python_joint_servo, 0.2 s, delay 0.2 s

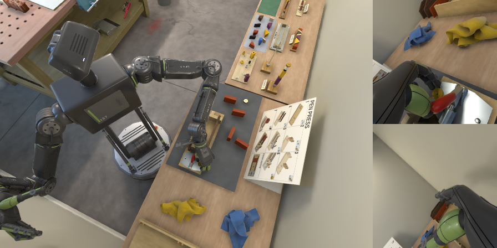R joints 26 42 46 132 -97 86 -95, 375 -319 423, 47 88 -9, 88 -47 5, 96, tips 15 -12 123, 21 106 124, 4 106 125, -13 107 122, -28 104 102. L joints 80 60 -95 114 49 -53 66, 498 212 51, 0 -13 -99, -100 7 -1, 28, tips 15 -26 125, 24 -68 125, 6 -68 125, -10 -40 66, -22 -39 60. Torso joints 371. Base. Camera 632 49 1030, -33 22 -92, 59 81 -2
right.servo_j([0.453, 0.727, 0.795, 2.311, -1.696, 1.506, -1.652])
right.gripper.move(0.096)
right.move_thumb(0.015, -0.012, 0.123)
right.move_index(0.021, 0.106, 0.124)
right.move_middle(0.004, 0.106, 0.125)
right.move_ring(-0.013, 0.107, 0.122)
right.move_little(-0.028, 0.104, 0.102)
left.servo_j([1.405, 1.048, -1.662, 1.989, 0.862, -0.930, 1.159])
left.gripper.move(0.028)
left.move_thumb(0.015, -0.026, 0.125)
left.move_index(0.024, -0.068, 0.125)
left.move_middle(0.006, -0.068, 0.125)
left.move_ring(-0.010, -0.040, 0.066)
left.move_little(-0.022, -0.039, 0.060)
torso.move(0.371)
base.move(0.000, 0.000, 0.000)

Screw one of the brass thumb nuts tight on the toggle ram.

left.servo_j([1.403, 1.048, -1.662, 1.992, 0.859, -0.931, 1.161])
left.gripper.move(0.025)
left.move_thumb(0.015, -0.029, 0.124)
left.move_index(0.024, -0.065, 0.125)
left.move_middle(0.006, -0.066, 0.125)
left.move_little(-0.021, -0.039, 0.059)
